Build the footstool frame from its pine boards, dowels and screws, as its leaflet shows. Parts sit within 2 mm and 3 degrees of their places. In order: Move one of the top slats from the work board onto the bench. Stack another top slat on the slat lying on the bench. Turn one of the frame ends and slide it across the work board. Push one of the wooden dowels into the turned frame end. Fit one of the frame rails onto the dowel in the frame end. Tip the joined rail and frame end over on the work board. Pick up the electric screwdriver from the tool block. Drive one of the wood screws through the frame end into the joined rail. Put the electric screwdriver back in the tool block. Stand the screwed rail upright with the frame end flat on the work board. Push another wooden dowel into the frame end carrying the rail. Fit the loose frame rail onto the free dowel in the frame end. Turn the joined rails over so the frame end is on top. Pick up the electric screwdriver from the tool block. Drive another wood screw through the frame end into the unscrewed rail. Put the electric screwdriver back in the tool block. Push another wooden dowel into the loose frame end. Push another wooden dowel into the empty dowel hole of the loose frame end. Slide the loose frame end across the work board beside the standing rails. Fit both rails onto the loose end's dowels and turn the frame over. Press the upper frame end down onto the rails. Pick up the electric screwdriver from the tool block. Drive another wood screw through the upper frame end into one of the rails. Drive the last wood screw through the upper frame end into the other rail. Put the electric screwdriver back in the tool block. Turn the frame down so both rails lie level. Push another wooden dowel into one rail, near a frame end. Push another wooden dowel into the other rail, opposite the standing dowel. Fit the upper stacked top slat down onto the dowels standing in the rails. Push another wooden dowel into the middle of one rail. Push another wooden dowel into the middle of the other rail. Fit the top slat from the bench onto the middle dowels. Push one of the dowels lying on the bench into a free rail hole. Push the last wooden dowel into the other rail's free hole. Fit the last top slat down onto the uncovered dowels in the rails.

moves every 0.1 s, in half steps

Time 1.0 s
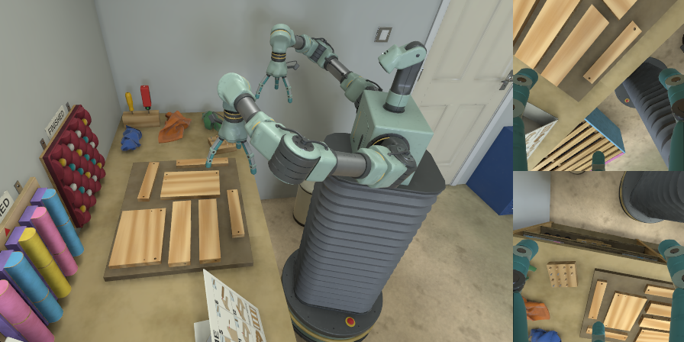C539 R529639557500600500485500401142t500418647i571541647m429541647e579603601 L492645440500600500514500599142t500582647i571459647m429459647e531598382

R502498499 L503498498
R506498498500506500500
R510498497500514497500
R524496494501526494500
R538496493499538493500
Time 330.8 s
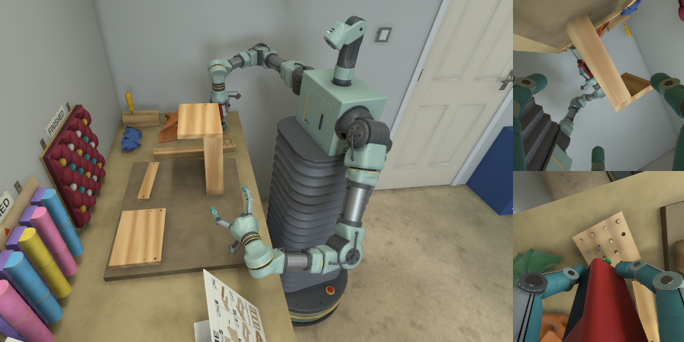C539 R468684580506600503442506418038t500477646i526515646m476513646e515620627 L494683427462504593407499462128t500572646i562464647m438463647e583692392

hold
R503498500
R502496499
hold
hold
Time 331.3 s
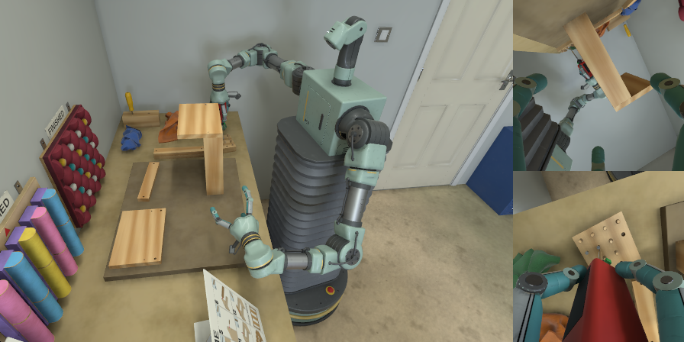C539 R468684580507600503443506418038t500477646i526515646m476513646e515620627 L494683427462504593407499462128t500572646i562464647m438463647e583692392

hold
hold
hold
R504496499
R503498500
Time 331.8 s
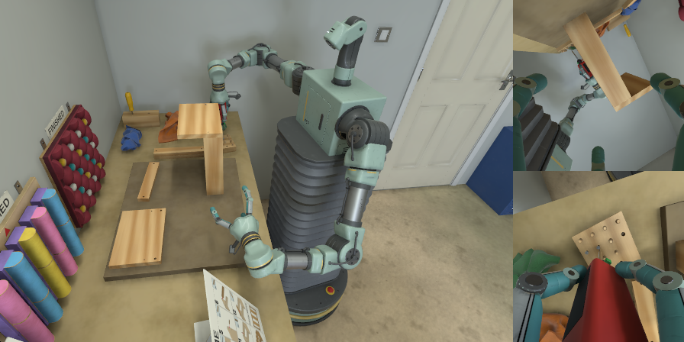C539 R468684580506600503442506418038t500477646i526515646m476513646e515620627 L494683427462503593407499462128t500572646i562464647m438463647e583692392

R503500500
R502502499
R503502498
R503502498
R504500499
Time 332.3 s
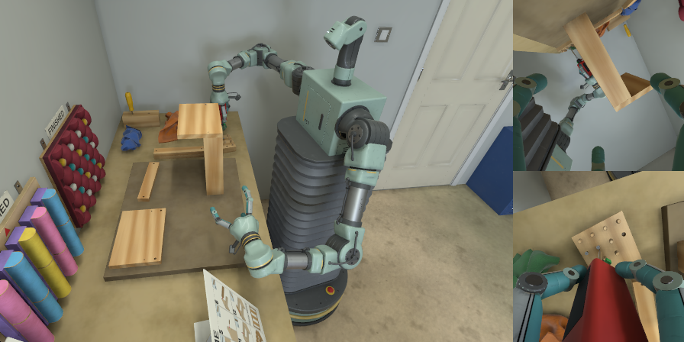C539 R468685580506600503442506418038t500477646i526515646m476513646e515620627 L494683427462504593407499462128t500572646i562464647m438463647e583692392

R502492499
hold
R502490499
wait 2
R504496499
R503500498
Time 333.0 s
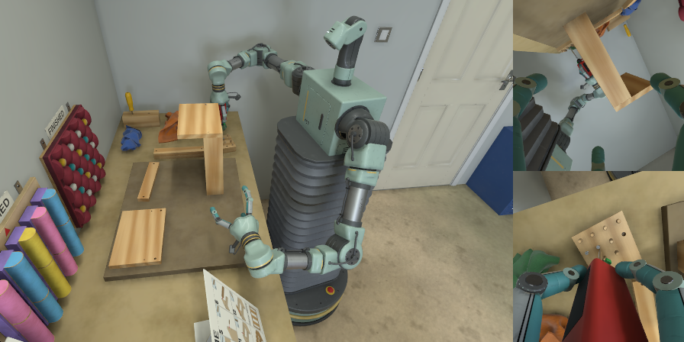C539 R468685580506600503442506418038t500477646i526515646m476513646e515620627 L494683427462504593407499462128t500572646i562464647m438463647e583692392

R503502498
R503502498
R504502499
R504502499
hold
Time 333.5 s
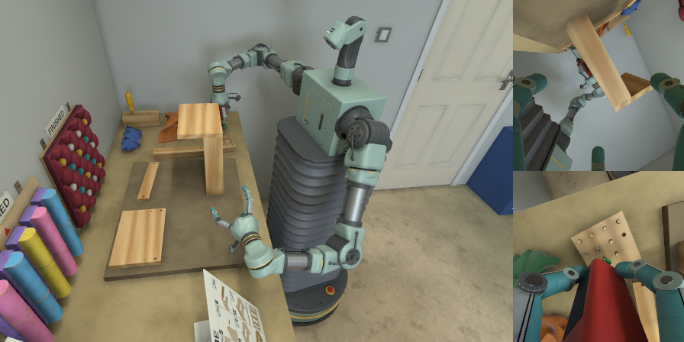C539 R468686580506600503442506418038t500477646i526515646m476513646e515620627 L494683427462503593407499462128t500572646i562464647m438463647e583692392

R503502500
hold
hold
hold
R503500500
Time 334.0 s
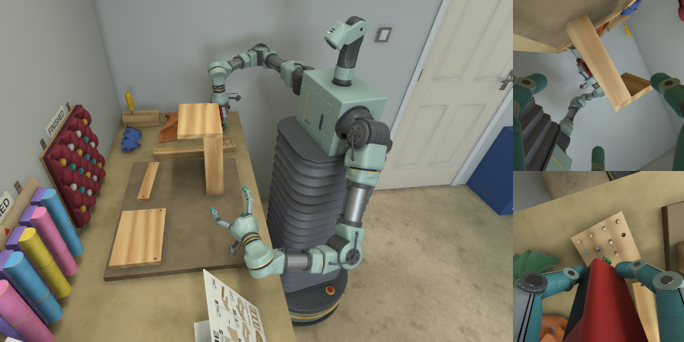C539 R468686580506600503443506418038t500477646i526515646m476513646e515620627 L494683426462503593407499462128t500572646i562464647m438463647e583692392

hold
hold
R503502500
hold
hold
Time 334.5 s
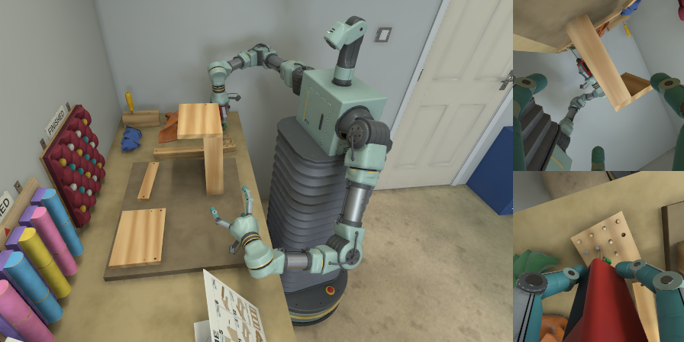C539 R468686580506600503443506418038t500477646i526515646m476513646e515620627 L494683426462503593407499462128t500572646i562464647m438463647e583692392

hold
R503500500
R503498500
hold
R503496500
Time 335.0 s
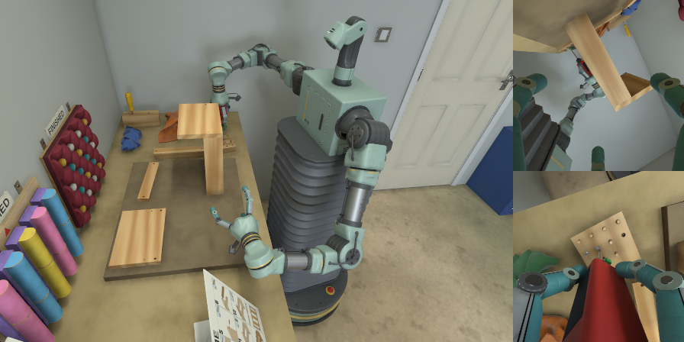C539 R468686580506600503443506418038t500477646i526515646m476513646e515620627 L494683426462503593407499462128t500572646i562464647m438463647e583692392

hold
hold
hold
hold
R502494499
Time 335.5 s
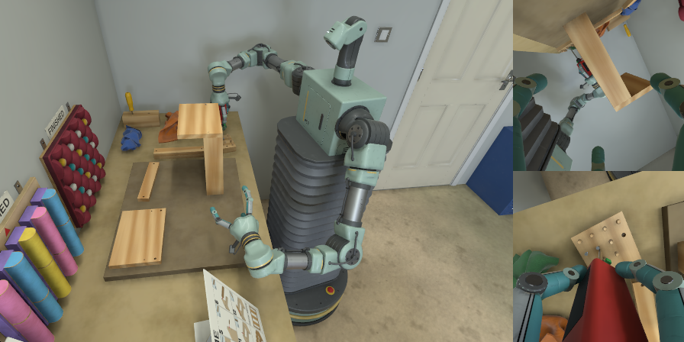C539 R468686580506600503443506418038t500477646i526515646m476513646e515620627 L494683427462503593407499462128t500572646i562464647m438463647e583692392

hold
R502496499
hold
hold
hold
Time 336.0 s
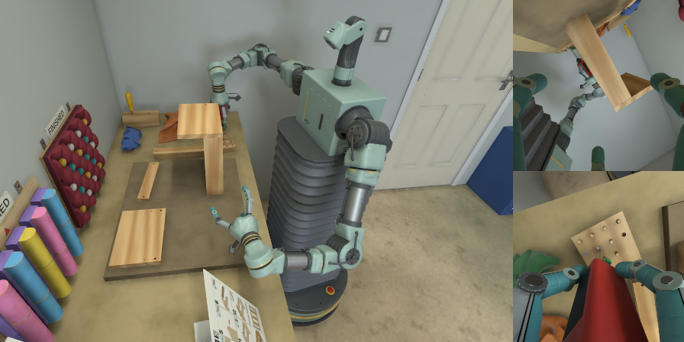C539 R468686580506600503442506418038t500477646i526515646m476513646e515620627 L494683427462504593407499462128t500572646i562464647m438463647e583692392

hold
hold
hold
hold
hold
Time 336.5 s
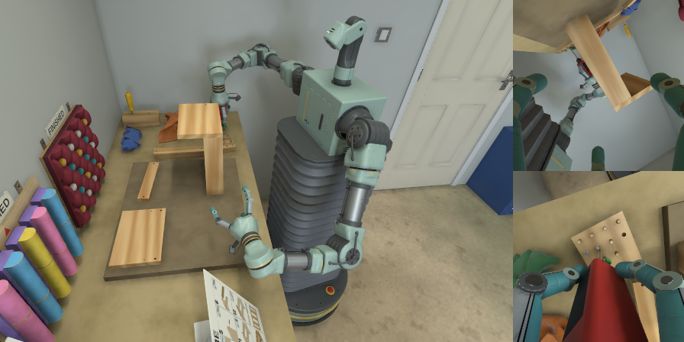C539 R468686580506600503442506418038t500477646i526515646m476513646e515620627 L494683427462504593407499462128t500572646i562464647m438463647e583692392

hold
hold
hold
hold
hold
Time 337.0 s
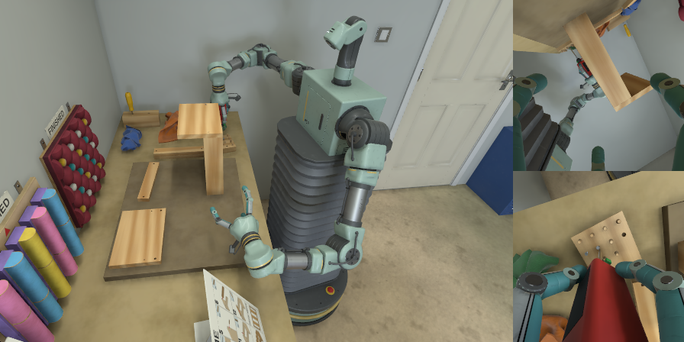C539 R468686580506600503442506418038t500477646i526515646m476513646e515620627 L494683427462504593407499462128t500572646i562464647m438463647e583692392

R502494499
hold
hold
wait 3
R504496499
hold
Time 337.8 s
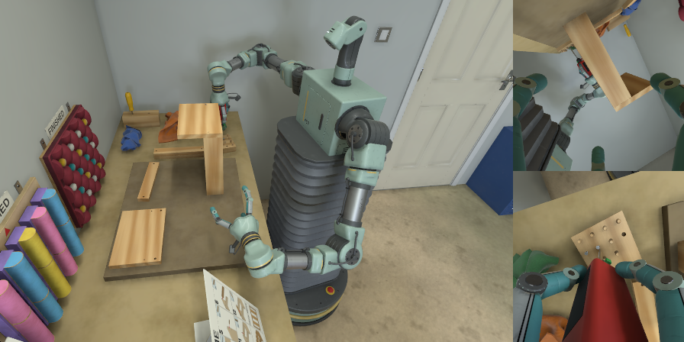C539 R468686580506600503442506418038t500477646i526515646m476513646e515620626 L494683427462504593407499462128t500572646i562464647m438463647e583692392

hold
hold
hold
hold
hold
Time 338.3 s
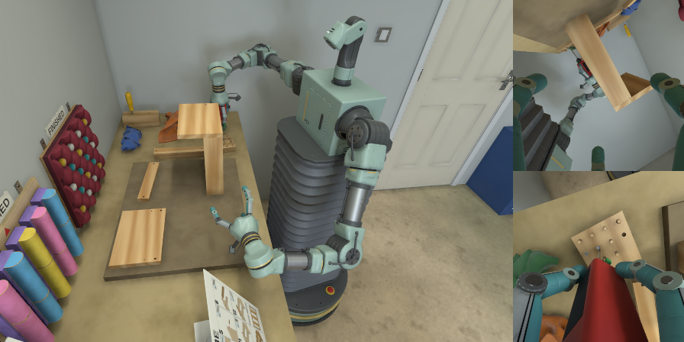C539 R468686580506600503442506418038t500477646i526515646m476513646e515620627 L494683427462504593407499462128t500572646i562464647m438463647e583692392

R503494498
hold
R503492498
R502490499
R502490499
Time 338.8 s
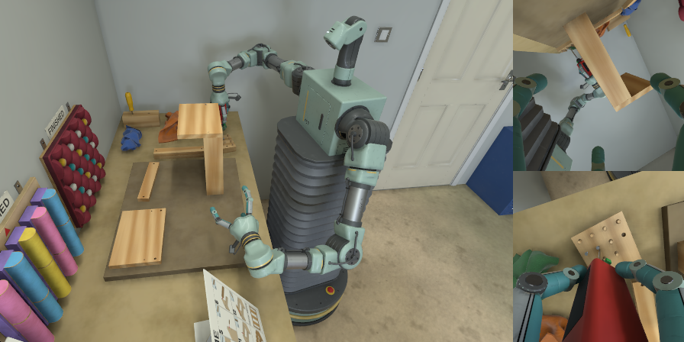C539 R468685580506600503442506418038t500477646i526515646m476513646e515620627 L494683427462504593407499462128t500572646i562464647m438463647e583692392

R502490499
hold
R503490498
R503490498
R503488498
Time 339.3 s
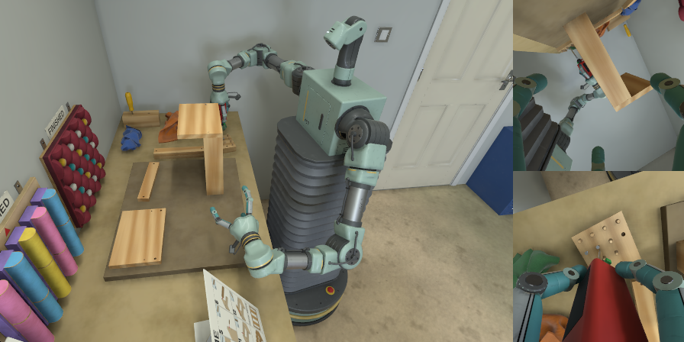C539 R468685580506600503442506418038t500477646i526515646m476513646e515620627 L494683427462504593407499462128t500572646i562464647m438463647e583692392

R502490499
R502490499
R502490499
hold
R503490498
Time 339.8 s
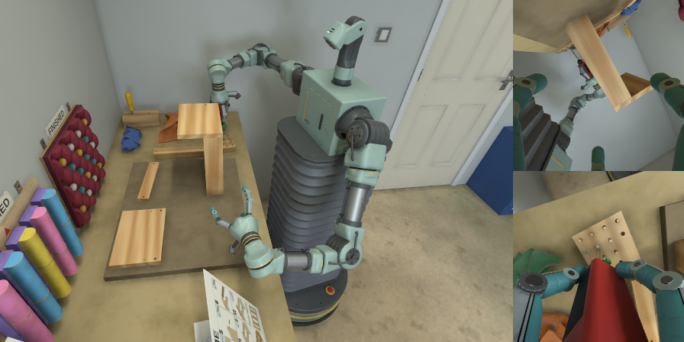C539 R468683580506600503442506418038t500477646i526515646m476513646e515620626 L494683427462504593407499462128t500572646i562464647m438463647e583692392

R503490498
R503490498
R503490500
R503490500
R503490500
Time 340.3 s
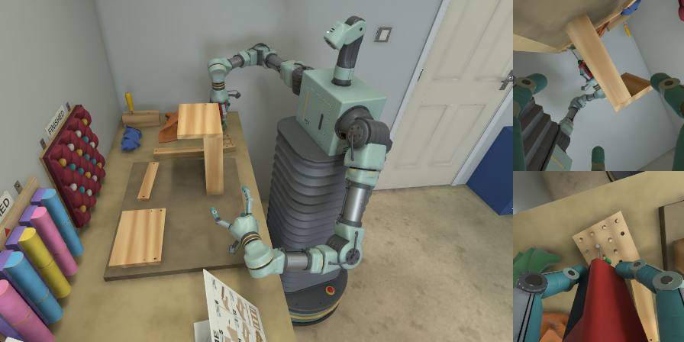C539 R468682580506600503443506418038t500477646i526515646m476513646e515620627 L494683427462504593407499462128t500572646i562464647m438463647e583692392

R503490498
R503490498
R503490498
R502490499
R502490499
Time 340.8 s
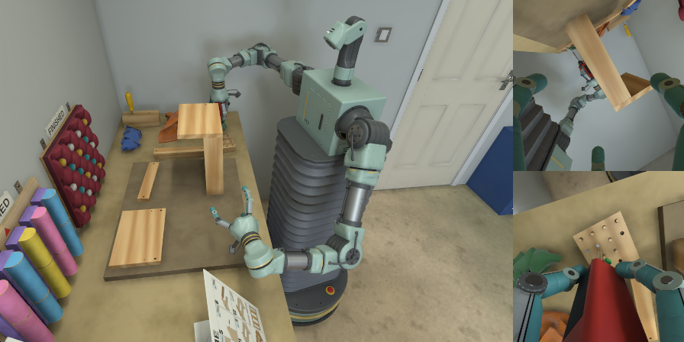C539 R468681579506600503442506418038t500477646i526515646m476513646e515619627 L494683427462504593407499462128t500572646i562464647m438463647e583692392

hold
hold
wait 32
R503492498
R503490498
R502486499
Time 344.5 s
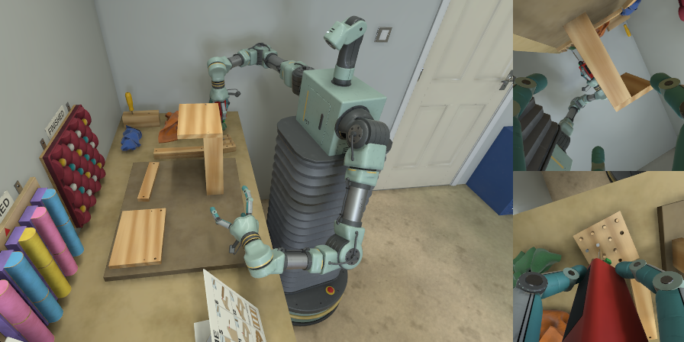C539 R468681579506600503442506418038t500477646i526515646m476513646e515619626 L494683427462504593407499462128t500572646i562464647m438463647e583692392

R502486499
R502484499
R503486498
R503486498
R504486499
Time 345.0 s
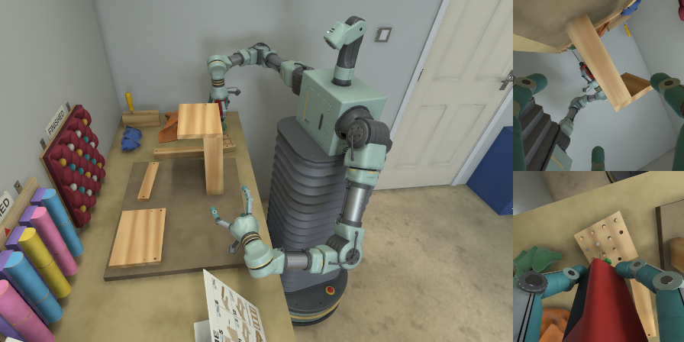C539 R468679579506600503442506418038t500477646i526515646m476513646e515619626 L494683427462504593407499462128t500572646i562464647m438463647e583692392

R503484500
R503484500
R502484499
R503486498
R503488498
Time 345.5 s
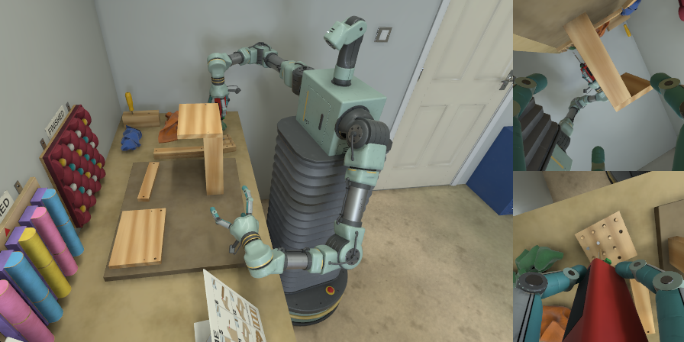C539 R468676580506600503442506418038t500477646i526515646m476513646e515619626 L494683427462504593407499462128t500572646i562464647m438463647e583692392

hold
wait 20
R502496499
R502498499
R503502498
R504504499
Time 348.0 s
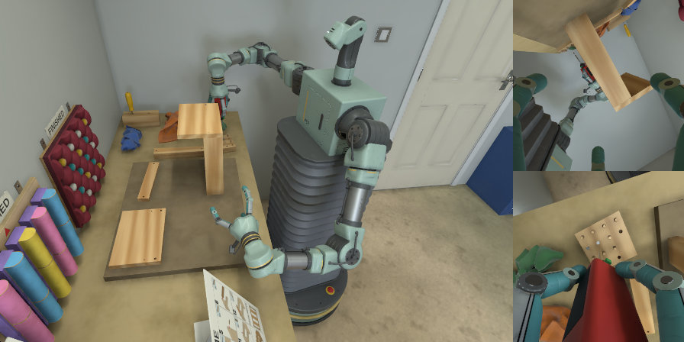C539 R468677579506600503442506418038t500477646i526515646m476513646e515619626 L494683427462504593407499462128t500572646i562464647m438463647e583692392

R504504499
R503504500
R503502498
R503504498
R503502498
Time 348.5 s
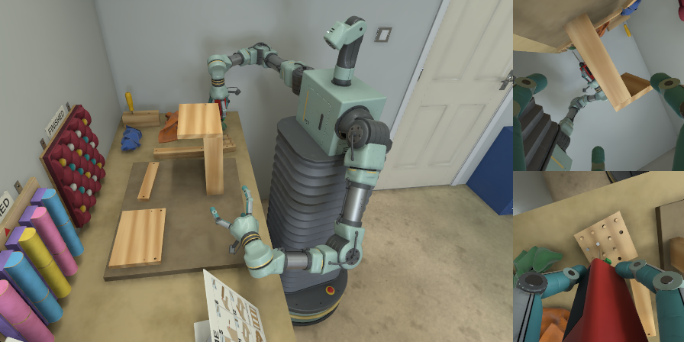C539 R468679579506600503442506418038t500477646i526515646m476513646e515619626 L494683427462504593407499462128t500572646i562464647m438463647e583692392

R504504499
R503502500
R503504500
R503504500
R504504499
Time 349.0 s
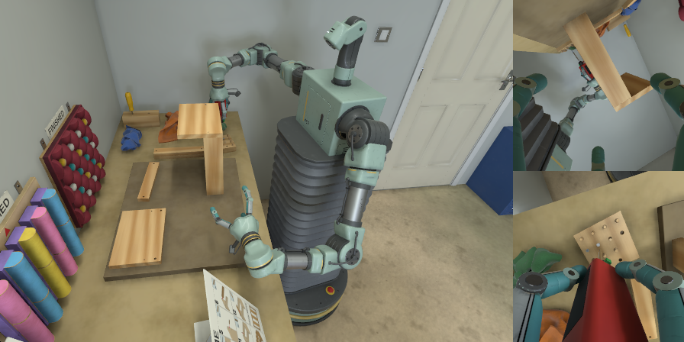C539 R468680580506600503442506418038t500477646i526515646m476513646e515619627 L494683427462504593407499462128t500572646i562464647m438463647e583692392

R503502498
R503502498
R503504498
R504504499
R504504499
